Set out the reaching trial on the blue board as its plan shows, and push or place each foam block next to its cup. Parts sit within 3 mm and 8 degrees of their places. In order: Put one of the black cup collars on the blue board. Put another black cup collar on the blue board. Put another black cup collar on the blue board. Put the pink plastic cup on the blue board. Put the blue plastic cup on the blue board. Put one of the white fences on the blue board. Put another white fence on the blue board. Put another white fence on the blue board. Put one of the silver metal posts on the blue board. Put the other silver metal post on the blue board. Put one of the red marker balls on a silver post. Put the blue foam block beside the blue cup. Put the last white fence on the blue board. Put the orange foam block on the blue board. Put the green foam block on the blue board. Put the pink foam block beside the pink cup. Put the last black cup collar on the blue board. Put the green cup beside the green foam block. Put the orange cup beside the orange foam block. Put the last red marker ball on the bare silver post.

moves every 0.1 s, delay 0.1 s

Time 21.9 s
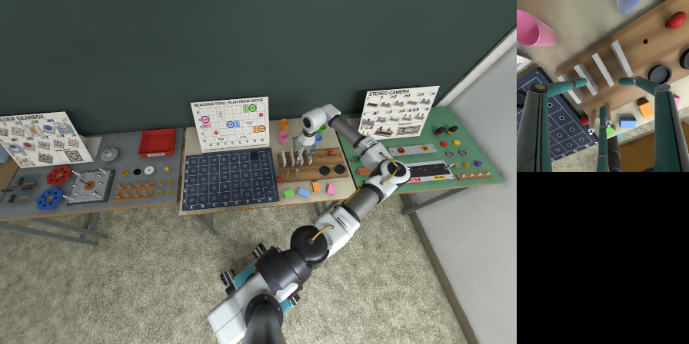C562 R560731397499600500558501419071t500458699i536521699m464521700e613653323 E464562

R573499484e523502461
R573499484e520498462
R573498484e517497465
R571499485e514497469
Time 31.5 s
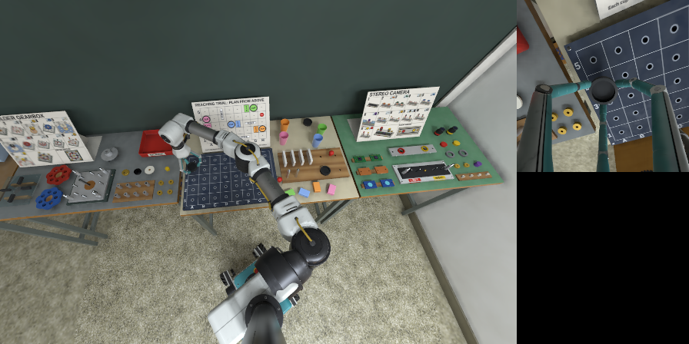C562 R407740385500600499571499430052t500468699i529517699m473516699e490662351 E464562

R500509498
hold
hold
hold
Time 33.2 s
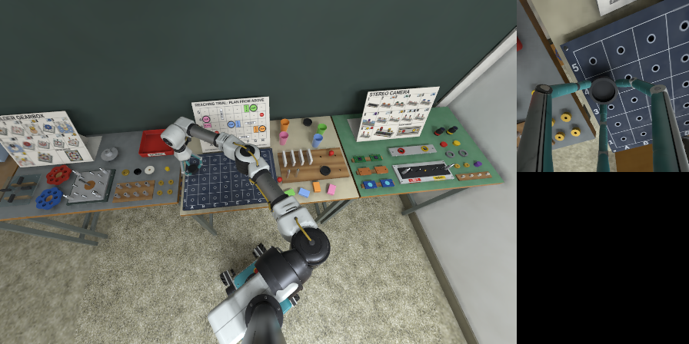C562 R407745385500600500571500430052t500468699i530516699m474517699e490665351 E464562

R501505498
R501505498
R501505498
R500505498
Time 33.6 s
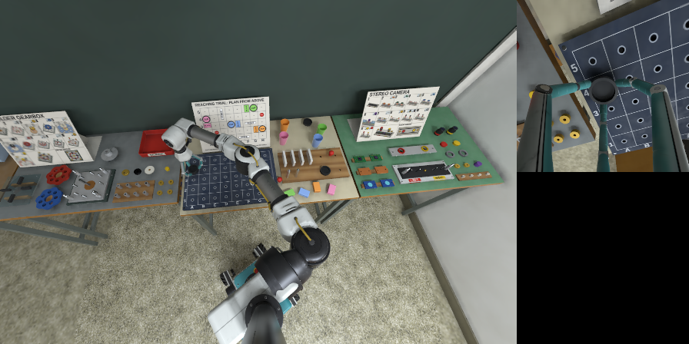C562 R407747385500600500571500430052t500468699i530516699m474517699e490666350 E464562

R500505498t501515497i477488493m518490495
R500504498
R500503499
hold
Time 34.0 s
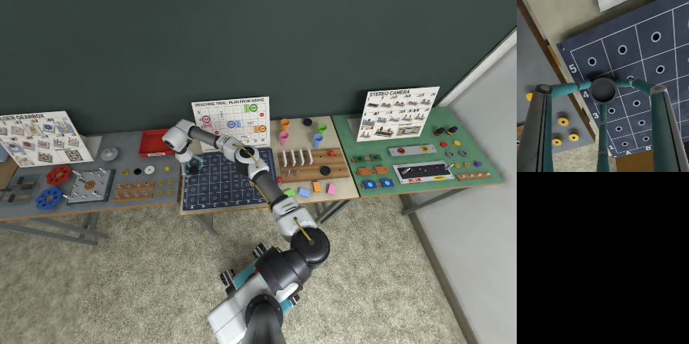C562 R407749385500600500571500430052t500468699i530516699m473516699e490667350 E464562

hold
hold
R501499498t501511498i483490496m514493497
R501497498t500504499i494497499m505498499
Rt500499500i501500500m499500500
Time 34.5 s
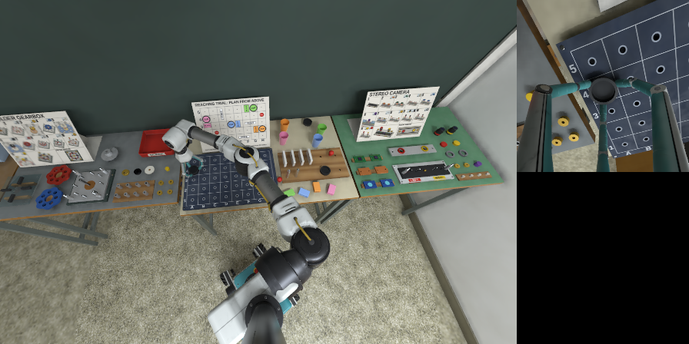C562 R407749385500600500571500430052t500467699i530516699m473516699e489667350 E464562

Rt500499500i501501500m499501500
R500497498t500499500i501501500m499501500
Rt500499500i502502500m498501500
R500495499t500495500i504503500m494504500
R500490499t500492500i505503500m493504500
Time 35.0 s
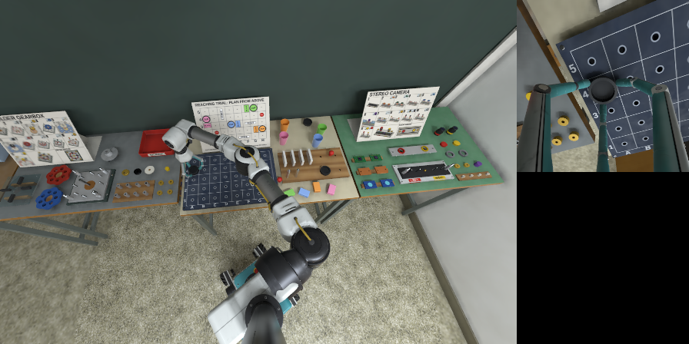C562 R407748385500600500571500430058t500464699i532518699m471517699e490667350 E464562

R501479499t500495500
R503468498m497501500
R512456498
R524449498500501500500
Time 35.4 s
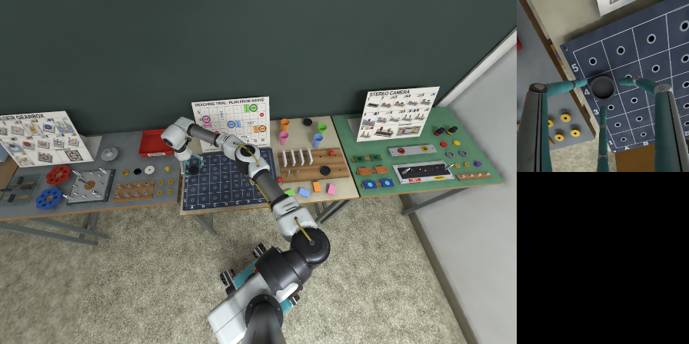C562 R407743385500600500571500430071t500458699i536521699m464521699e491664351 E464562

R541451498500502500500
R555459499
R565472499500502499500
R571481499499502499500
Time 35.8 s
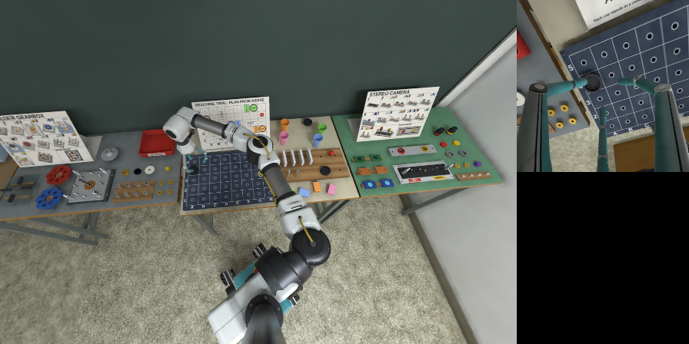C562 R418729385499600501570501429071t500458699i537521699m464521699e504658358 E464562

R573490498499502499500
R574495498
R574498497499502499500
R574498498
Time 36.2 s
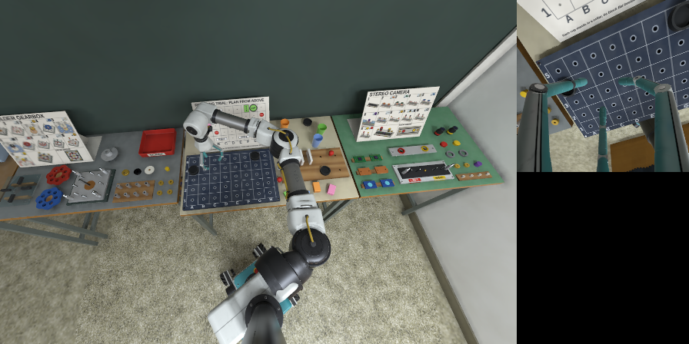C562 R440724385499600501569501428071t500458699i537521699m464521699e527657363 E464562

R574498498499502499500
R574498498
R574499498499502500500
R574499498
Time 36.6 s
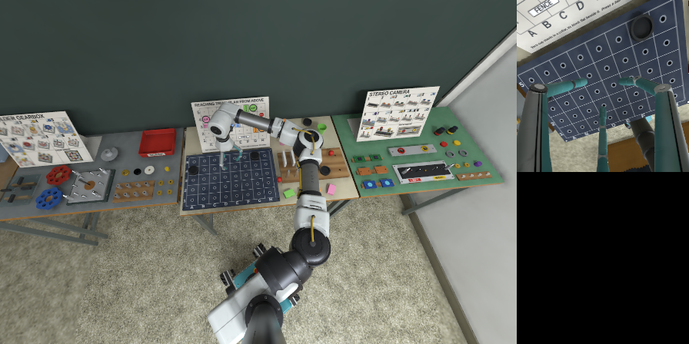C562 R464724385500600500568501426071t500458699i537521699m464521699e550657362 E464562

R575499498500502500500
R575499498500502499500
R574499498500502499500
R574499498
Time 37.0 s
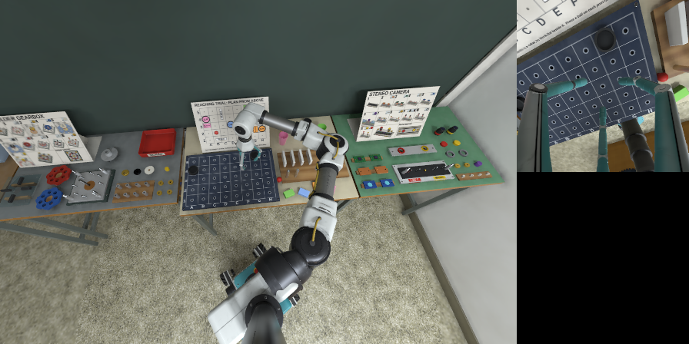C562 R488724385499600500566501425071t500458699i537521699m464521699e573657356 E464562

R574498498499502499500
R574498498
R574498498500502499500
R574499498500502499500
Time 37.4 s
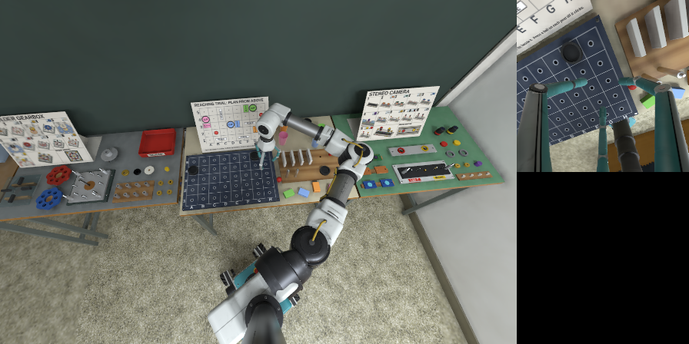C562 R511724384499600500565500424071t500458699i537521699m464521699e591656345 E464562

R574499498500502500500
R574498498500502500500
R574498498500502500500
R574498498e535494455
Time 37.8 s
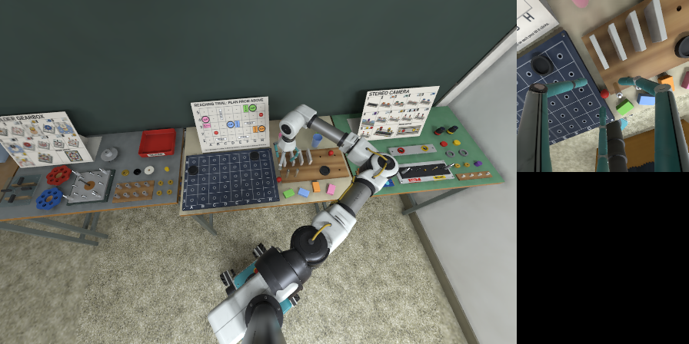C562 R535724384499600500563500422071t500458699i537521699m464521699e607654331 E464562

R574498498500502499500e531496456
R574499499e528498456
R574500498500502500500
R574502498500502500500
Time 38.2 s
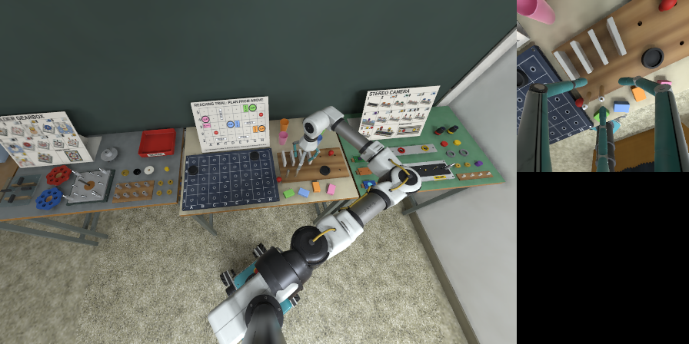C562 R559723384500600500561500421071t500458699i537521699m464521699e618651316 E464562

R571507498
R567513498500502499500
R556521498e509500479
R544527498
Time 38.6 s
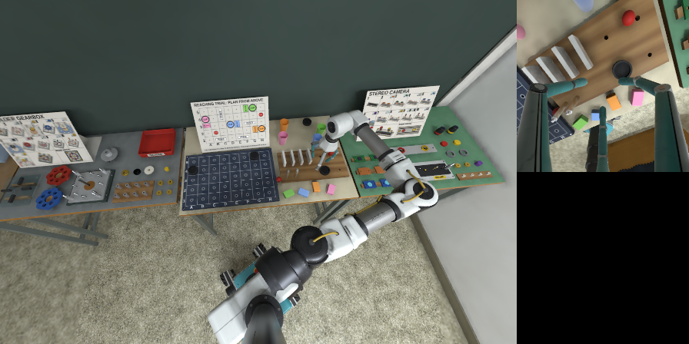C562 R582726384499600500560500420071t500458699i537521699m464521699e623650304 E464562

R528529499
R516529498500501500500
R507523499
R503516499
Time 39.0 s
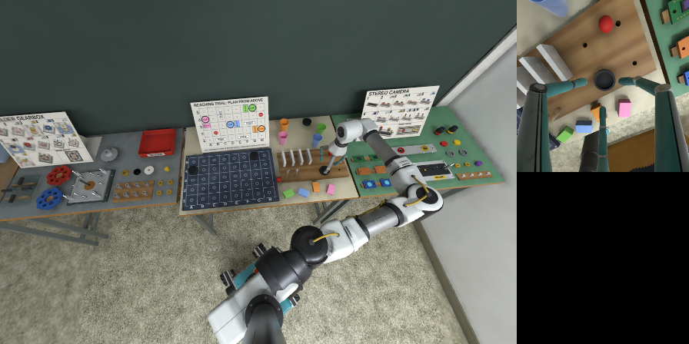C562 R593735384500600500559500419071t500458699i537521699m464521699e624650301 E464562

R500508499
hold
hold
hold
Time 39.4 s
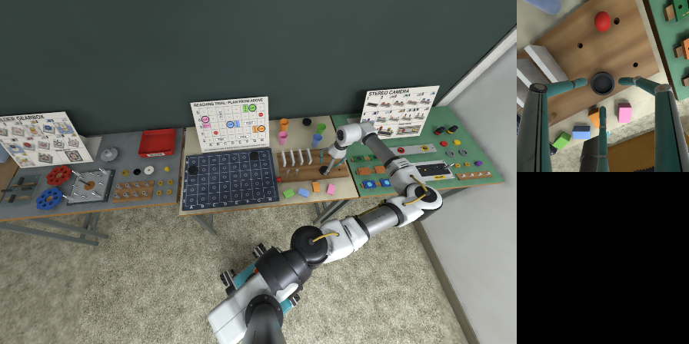C562 R594740384499600499559500419071t500458699i537521699m464521699e624650301 E464562

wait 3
R499498499
hold
hold
R499502500
R500505500
R500512500
R500516500
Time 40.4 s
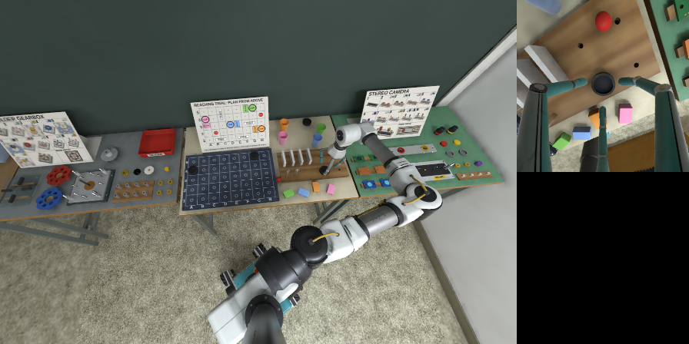C562 R594741384499600500559500419071t500458699i537521699m464521699e624650301 E464562

R500519500
R500518499
R500514499
R500510498e499505503
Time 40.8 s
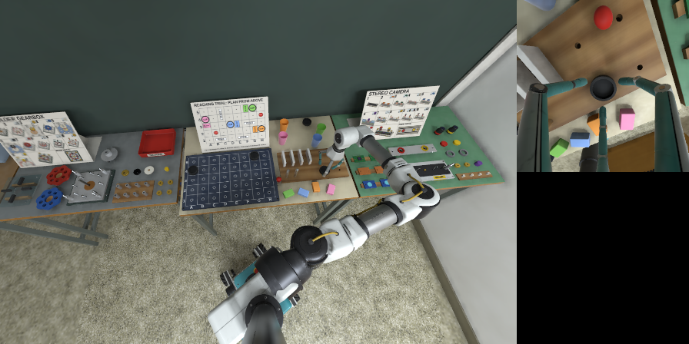C562 R594746385500600499559500419071t500458699i537521699m464521699e624650303 E464562

hold
hold
hold
hold
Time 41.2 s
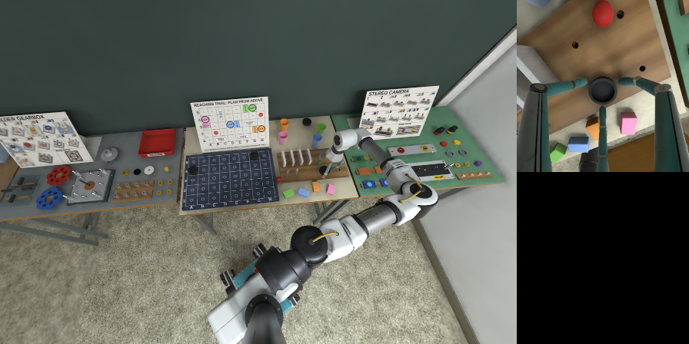C562 R594749385499600499559500419071t500458699i537521699m464521699e624652303 E464562

Rt500502500i498499500m502499500
Rt500504500i496498500m504498500
hold
Rt500504500i496498500m504498500
Rt500504500i496498500m504498500
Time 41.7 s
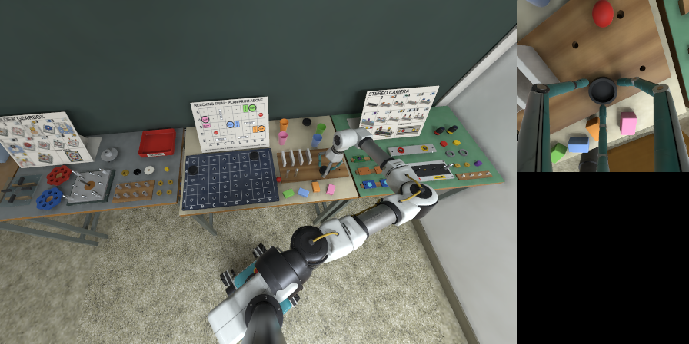C562 R594749385499600500559500419063t500462699i533519699m467519699e624652303 E464562

Rt500504500i496498500m504498500
Rt500504500i496498500m504498500
Rt500504500i496498500m504498500
Rt500503500i496497499m505497499
Rt500509498i488493497m513492497
Rt500515496i480488494m520488494
Rt500516496i479488494m521488494
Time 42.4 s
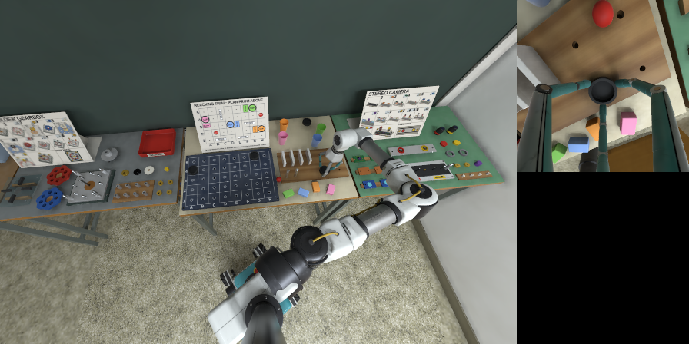C562 R594749385499600500559500419054t500466699i529517699m471517699e624652303 E464562

R499498499i479488494
R499494499t500514497
R499490499
R499483499
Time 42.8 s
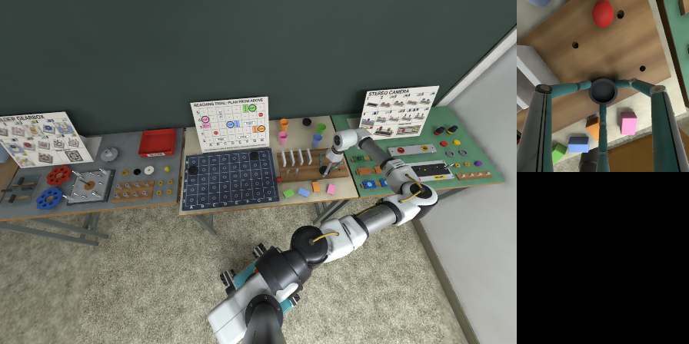C562 R594749385499600500559500419052t500468698i528517699m472516699e624652303 E464562

R499478498
R496468499500499500500
R490460501500498500500
R475457505500497500500
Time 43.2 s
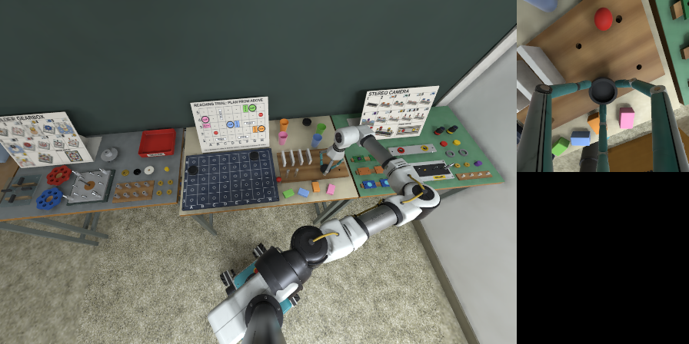C562 R594743385499600500559500419052t500468698i528517699m472516699e624651302 E464562

R458459509500496499500
R443468512500496499500e486506532
R434478513500496500500
R429488512500496500500
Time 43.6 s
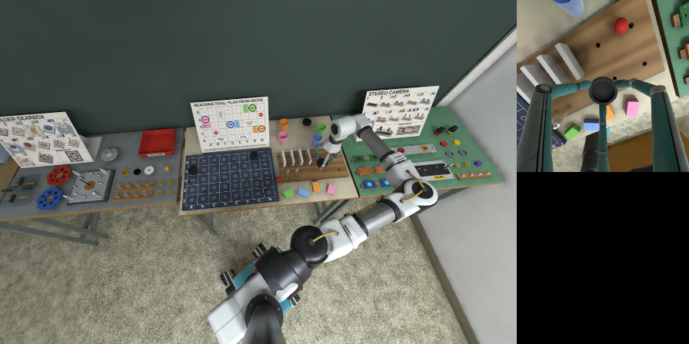C562 R584731387500600500562500421052t500468698i528517699m472516699e622650307 E464562

R427494510500495500500
R426497508500495500500
R426498506500495500500
R426498504500495501500
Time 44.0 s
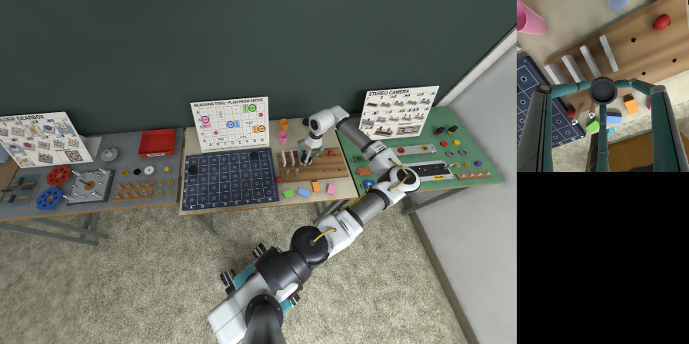C562 R561728391500600500566500425052t500468698i528517699m472516699e615652320 E464562

R426498502500496501500
R426498499500496501500m522489494
R426499497500496500500
R426499495501495500500
